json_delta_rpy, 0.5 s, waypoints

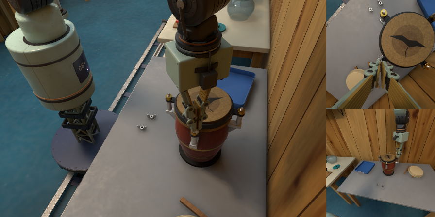R 678 -442 973, 0 1 -100, 88 47 1, 3. Base. Camera 678 -870 1470, -13 68 -72, 99 13 -7

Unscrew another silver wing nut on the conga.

{"arm": {"position": {"x": 1.3, "y": 0.5, "z": 0.0}, "rotation": {"roll": 0.0, "pitch": 0.0, "yaw": 26.1}, "grip": 0.10}, "base": {"forward": 0.0, "left": 0.1, "turn_left": 0.0}}
